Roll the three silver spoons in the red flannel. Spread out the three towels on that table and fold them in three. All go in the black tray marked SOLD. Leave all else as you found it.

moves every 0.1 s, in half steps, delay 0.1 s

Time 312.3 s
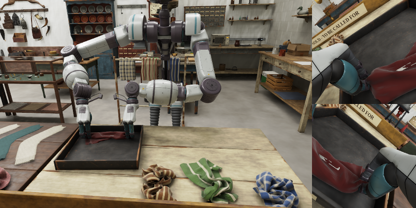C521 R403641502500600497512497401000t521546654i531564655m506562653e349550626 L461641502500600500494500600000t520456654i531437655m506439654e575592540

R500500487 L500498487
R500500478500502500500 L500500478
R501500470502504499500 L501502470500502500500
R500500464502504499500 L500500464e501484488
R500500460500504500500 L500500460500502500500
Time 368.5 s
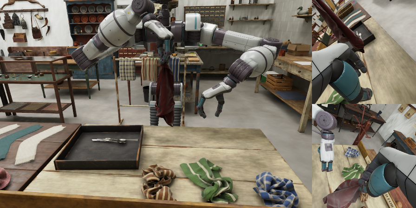C521 R508536488500600500563500422000t519550654i530564655m506564654e401543544 L566606492500600500600500498046t521475653i530409655m506409655e668537569

hold
hold
hold
hold
hold
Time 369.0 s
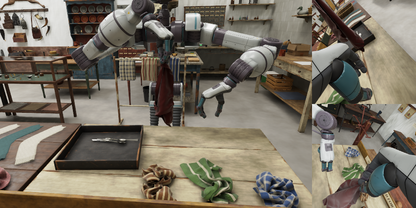C521 R508536488500600500563500422000t519550654i530564655m506564654e401543544 L566606492500600500600500498046t521475653i530409655m506409655e668537569

hold
hold
hold
hold
hold
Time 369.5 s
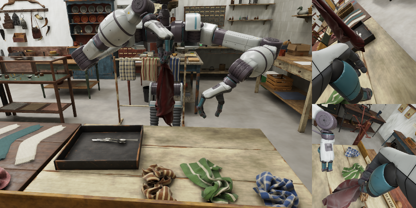C521 R508536488500600500563500422000t519550654i530564655m506564654e401543544 L566606492500600500600500498046t521475653i530409655m506409655e668537569

hold
hold
hold
hold
hold
